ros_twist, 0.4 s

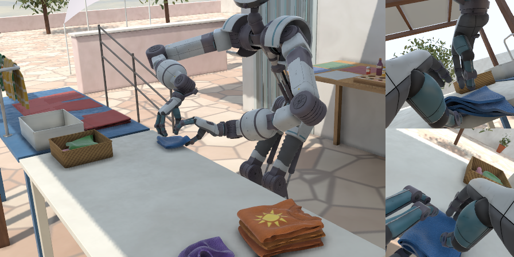R 649 -6 65, 7 18 -98, 100 0 7, 40, tips 21 28 153, 29 88 155, 6 88 155. L 614 52 49, 75 -40 -52, -56 1 -83, 72, tips 21 -11 153, 30 -104 154, 6 -104 154. Base. Camera 1638 1887 747, -48 -82 -30, -85 52 -5

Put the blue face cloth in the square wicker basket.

right_twist: {linear: {x: -0.003, y: -0.011, z: 0.007}, angular: {x: 0.05, y: -0.08, z: 0.00}}
right_gripper: {position: 0.042}
right_thumb: {thumb_x: 0.000, thumb_y: -0.005, thumb_z: 0.000}
right_index: {index_x: 0.000, index_y: 0.002, index_z: 0.000}
right_middle: {middle_x: 0.000, middle_y: 0.002, middle_z: 0.000}
left_twist: {linear: {x: 0.001, y: 0.001, z: 0.002}, angular: {x: 0.02, y: 0.02, z: 0.00}}
left_gripper: {position: 0.068}
left_thumb: {thumb_x: 0.000, thumb_y: -0.010, thumb_z: 0.000}
left_index: {index_x: 0.000, index_y: 0.006, index_z: 0.000}
left_middle: {middle_x: 0.000, middle_y: 0.006, middle_z: 0.000}
cmd_vel: {linear: {x: 0.000, y: 0.000}, angular: {z: 0.000}}
